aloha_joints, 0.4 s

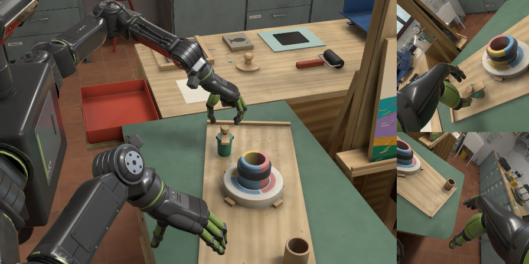R joints 116 72 -97 139 -105 81 -112, 381 -240 213, 0 0 -100, 100 0 0, 96, tips 15 -12 123, 21 106 124, 4 106 125, -13 107 122, -28 104 102. L joints 102 64 -104 112 64 -59 53, 514 269 132, 1 0 -100, -100 8 -1, 50, tips 15 -14 124, 24 -80 126, 6 -79 125, -10 -40 66, -22 -39 60. Torso joints 426. Base. Camera 362 -829 884, 6 81 -58, 100 -7 0
[1.773, 1.112, -1.814, 1.955, 1.124, -1.028, 0.918, 0.52, 0.015, -0.014, 0.124, 0.024, -0.080, 0.126, 0.006, -0.079, 0.125, -0.010, -0.040, 0.066, -0.022, -0.039, 0.060, 2.031, 1.262, -1.700, 2.428, -1.841, 1.416, -1.951, 1.00, 0.015, -0.012, 0.123, 0.021, 0.106, 0.124, 0.004, 0.106, 0.125, -0.013, 0.107, 0.122, -0.028, 0.104, 0.102, 0.426, 0.000, 0.000, 0.000]

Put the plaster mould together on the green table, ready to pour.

[1.746, 1.100, -1.819, 1.945, 1.105, -1.014, 0.931, 0.42, 0.015, -0.019, 0.124, 0.024, -0.075, 0.126, 0.006, -0.074, 0.125, -0.010, -0.040, 0.066, -0.021, -0.039, 0.059, 2.030, 1.262, -1.700, 2.427, -1.841, 1.416, -1.951, 1.00, 0.015, -0.012, 0.123, 0.021, 0.106, 0.124, 0.004, 0.106, 0.125, -0.013, 0.107, 0.122, -0.028, 0.104, 0.102, 0.426, 0.000, 0.000, 0.000]
